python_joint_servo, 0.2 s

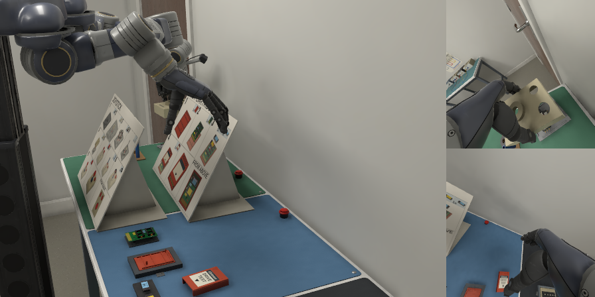R joints -28 96 77 124 -65 -101 -92, 392 -331 322, 0 0 -100, 100 0 0, 96, tips 15 -12 123, 21 106 124, 4 106 125, -13 107 122, -28 104 102. L joints 76 86 -106 100 60 -103 139, 361 469 168, 0 -1 -100, 37 -93 1, 91, tips 15 5 124, 24 -101 125, 6 -101 125, -10 -43 56, -22 -42 51. Torso joints 650. Base. Camera 336 -1437 666, 10 94 -34, 99 -12 -4
right.servo_j([-0.483, 1.675, 1.339, 2.162, -1.135, -1.757, -1.599])
right.gripper.move(0.096)
right.move_thumb(0.015, -0.012, 0.123)
right.move_index(0.021, 0.106, 0.124)
right.move_middle(0.004, 0.106, 0.125)
right.move_ring(-0.013, 0.107, 0.122)
right.move_little(-0.028, 0.104, 0.102)
left.servo_j([1.319, 1.509, -1.857, 1.752, 1.039, -1.789, 2.422])
left.gripper.move(0.091)
left.move_thumb(0.015, 0.005, 0.124)
left.move_index(0.024, -0.101, 0.125)
left.move_middle(0.006, -0.101, 0.125)
left.move_ring(-0.010, -0.043, 0.056)
left.move_little(-0.022, -0.042, 0.051)
torso.move(0.650)
base.move(0.000, 0.000, 0.000)

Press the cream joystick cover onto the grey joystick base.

right.servo_j([-0.482, 1.674, 1.340, 2.163, -1.135, -1.757, -1.601])
left.servo_j([1.294, 1.471, -1.864, 1.698, 1.047, -1.809, 2.485])
left.gripper.move(0.076)
left.move_thumb(0.015, -0.018, 0.125)
left.move_index(0.023, -0.088, 0.127)
left.move_middle(0.006, -0.090, 0.126)
left.move_little(-0.021, -0.042, 0.051)
